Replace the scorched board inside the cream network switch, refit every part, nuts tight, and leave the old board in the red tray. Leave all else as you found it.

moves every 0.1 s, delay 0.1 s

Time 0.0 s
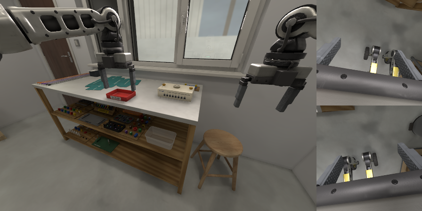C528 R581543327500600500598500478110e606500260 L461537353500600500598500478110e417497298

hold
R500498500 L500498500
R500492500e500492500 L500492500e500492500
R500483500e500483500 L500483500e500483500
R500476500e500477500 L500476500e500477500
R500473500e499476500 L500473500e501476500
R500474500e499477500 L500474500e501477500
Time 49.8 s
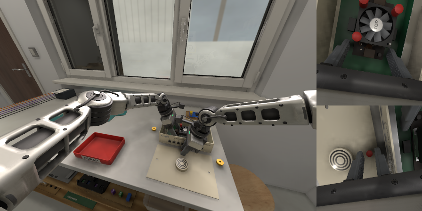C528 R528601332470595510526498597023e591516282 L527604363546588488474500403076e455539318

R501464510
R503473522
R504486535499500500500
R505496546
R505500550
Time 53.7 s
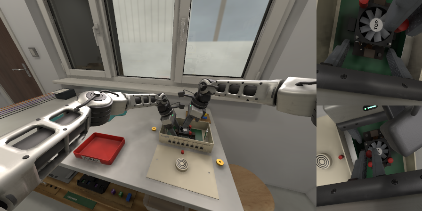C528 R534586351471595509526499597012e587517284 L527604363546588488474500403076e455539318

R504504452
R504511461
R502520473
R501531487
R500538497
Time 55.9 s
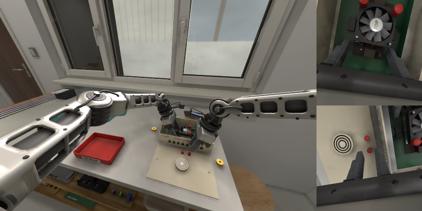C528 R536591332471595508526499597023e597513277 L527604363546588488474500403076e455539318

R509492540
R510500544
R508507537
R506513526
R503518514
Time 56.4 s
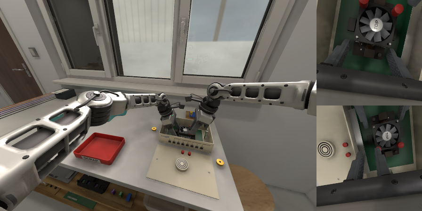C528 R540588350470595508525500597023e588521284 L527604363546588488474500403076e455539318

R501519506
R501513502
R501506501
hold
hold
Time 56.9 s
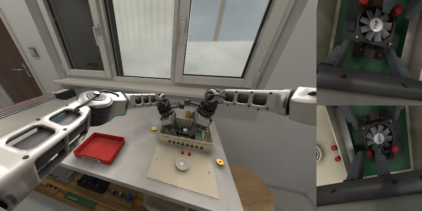C528 R541594353471595508526500597023e587524286 L527604363546588488474500403076e455539318

R500502502500500500477
hold
R500501501
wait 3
R501497501
R501492501
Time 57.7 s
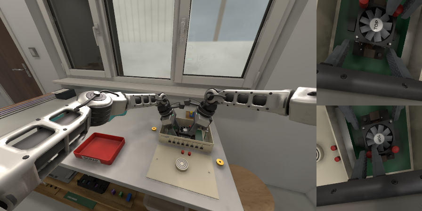C528 R540594352471595508525500597012e587524285 L527604362546588488474500403076e455539318

R500488501
R501485501
R501495501
hold
hold
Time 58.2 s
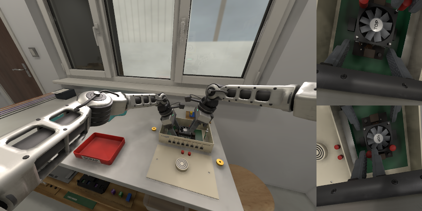C528 R541590353471595508526499597012e587522285 L527604363546588488474500403076e455539318

hold
R500495498
R501490493
R502491483
R503497471
R504500461
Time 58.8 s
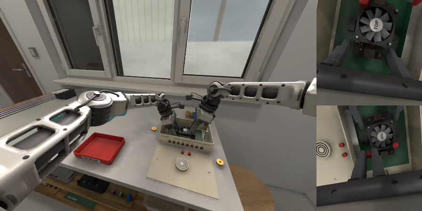C528 R541587347471595509526499597012e593517281 L527604363546588488474500403076e455539318

R504502458
R504510464
R503519474e511496489
R502530486e503504499
R501537496e499512506
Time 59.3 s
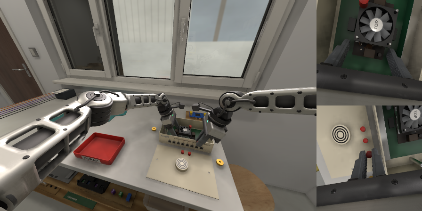C528 R543591329471595509526499597012e602513273 L527604363546588488474500403076e455539318

R500536500500500500500e498515508
R500528501e497512507
R500517501e498507504
R500507502e499504502
R501502502e500502501
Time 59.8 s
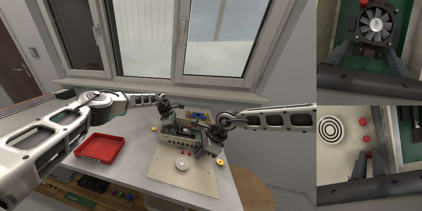C528 R543605328470595509526499597012e601519276 L527604363546588488474500403076e455539318

Re500500500
hold
hold
R500502501500500499511
hold
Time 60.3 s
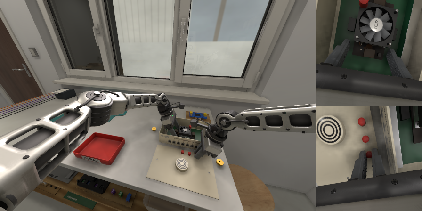C528 R543605329471595509526499597014e601519276 L527604363546588488474500403076e455539318

hold
hold
R501499501
R501491501
R500481501
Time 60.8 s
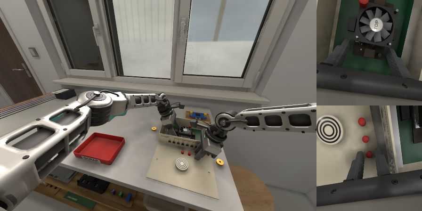C528 R543604328471595509526499597023e601518276 L527604363546588488474500403076e455539318

R500469502
R500462504
R501467515499500501500
R501479529
R502492542
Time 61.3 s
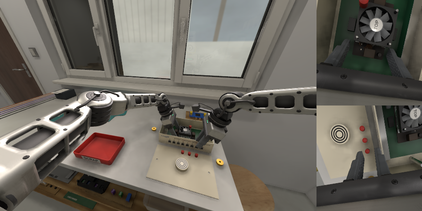C528 R543588335471595509526499597023e600513275 L527604363546588488474500403076e455539318

R502499550
R502501553
R502502552
R502505544
R502510533
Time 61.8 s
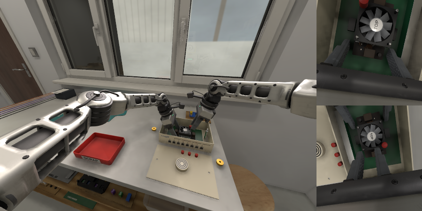C528 R544587360470595508526500597023e582524288 L527604363546588488474500403076e455539318

R502516520
R501521510
R501517504
R500509502500500500500
R501503501
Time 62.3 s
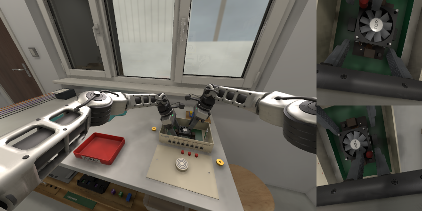C528 R544594365470595508526500597023e575532291 L527604363546588488474500403076e455539318

hold
hold
R500501502500500500477
hold
hold
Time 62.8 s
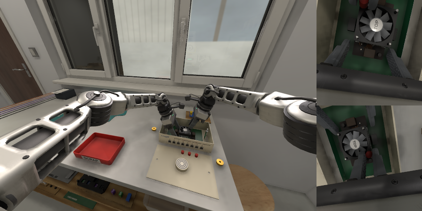C528 R544594365470595508526499597012e575532291 L527604363546588488474500403076e455539318

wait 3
R500497501
R500493501
R500488501
R500485501
R501487501
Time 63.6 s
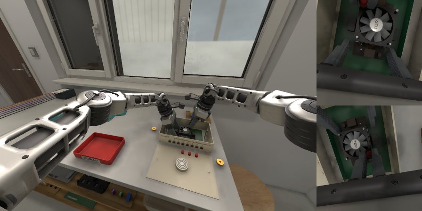C528 R543590365470595509526499597012e576529291 L527604363546588488474500403076e455539318

hold
hold
hold
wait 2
R500499501 L500504500
R500496501 L498496501
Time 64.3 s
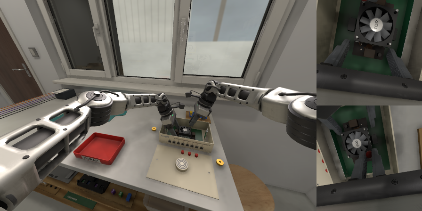C528 R544590365470595508526500597012e576529290 L527604362546588488474500403076e455539318

R500491500 L491482502
R500487499 L484468504
R501487496 L480459506
R502491492 L479460506501502500500e484474498
R503495487 L482469504506509500500e486479498
